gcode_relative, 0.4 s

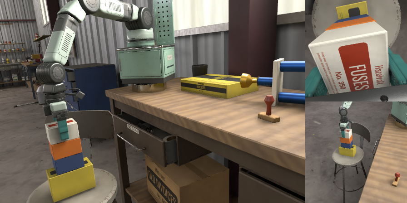R 560 -126 831, 0 0 -100, 59 81 0, 82. Camera 1166 509 1122, -89 -38 -24, -37 92 -8

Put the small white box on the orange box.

G91 G1 X0.1 Y0.0 Z11.1 A0.0 B0.0 C0.0 S94.0
